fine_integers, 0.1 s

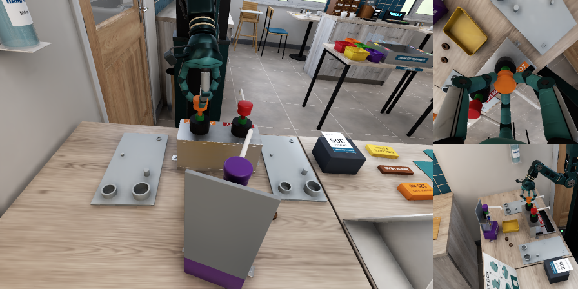R 360 -32 227, 1 0 -100, -99 -11 -1, 34, tips 0 -25 151, 21 12 152, -23 13 151. Base. Camera 898 -80 505, -77 15 -62, 12 99 10
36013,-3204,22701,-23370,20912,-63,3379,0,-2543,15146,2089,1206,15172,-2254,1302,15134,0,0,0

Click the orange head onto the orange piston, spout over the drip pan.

35985,-3197,21571,-23395,20941,12,1842,0,-291,14046,-712,-395,13422,497,-399,13434,-6,0,-2
